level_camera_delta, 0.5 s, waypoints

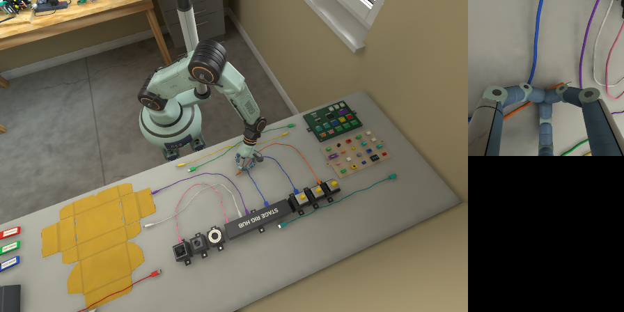R -6 1011 421, -25 81 -54, -96 -29 0, 1, tips 0 -10 133, 4 3 133, -9 5 133. Base. Camera 1019, -4 90 44, 100 4 0

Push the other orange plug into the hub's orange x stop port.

R497474499500500501499t500506496i493495493m508496495 B500500500
